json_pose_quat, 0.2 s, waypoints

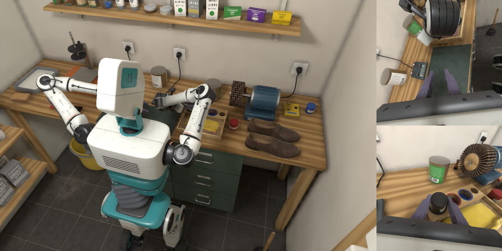R 565 -115 73, 72 -44 -54, -53 -85 0, 51. L 406 110 129, 53 -37 -76, -84 -33 -42, 33. Base. Camera -596 -485 1149, 66 22 -72, 30 -96 -3
{"right": {"position": [0.565, -0.115, 0.073], "rotation": [0.129, 0.844, -0.241, 0.463], "gripper": 0.051}, "left": {"position": [0.406, 0.110, 0.129], "rotation": [0.016, -0.740, 0.578, -0.343], "gripper": 0.033}, "base": [0.000, 0.000, 0.000]}

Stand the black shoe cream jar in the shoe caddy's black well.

{"right": {"position": [0.565, -0.114, 0.061], "gripper": 0.039}}
